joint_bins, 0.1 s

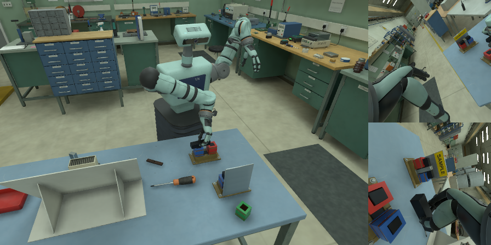R joints 122 52 -109 117 -143 106 -122, 492 -178 135, -7 -44 -89, 98 -18 1, 19, tips 13 24 104, 17 55 105, 3 56 105. L joints 30 144 22 121 153 -78 71, 348 210 381, 0 0 -100, -100 0 0, 81, tips 13 10 103, 18 -89 104, 3 -90 105. Torso joints 220. Base. Camera 1166 -634 778, -73 40 -55, 49 87 -1

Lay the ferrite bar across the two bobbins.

128 118 130 126 131 134 135 13 128 128 128 128 128 128 128 128 128 128 128 128 128 128 128 128 255 128 128 128 128 128 128 128 128 128 128 128 128 128
